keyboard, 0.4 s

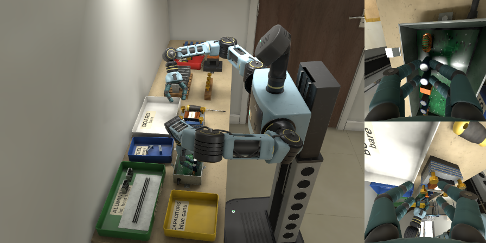R -68 927 1309, 13 82 -56, 97 0 23, 46, tips 18 -31 131, 19 31 131, -19 31 131, -19 -31 131. L 8 1026 954, 34 94 -5, -93 34 14, 12, tips 19 14 130, 19 -14 130, -19 -14 130, -19 15 130. Base. Camera 1069, -3 64 77, 100 5 0

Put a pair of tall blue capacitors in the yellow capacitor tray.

R> x1 L> r38 x12
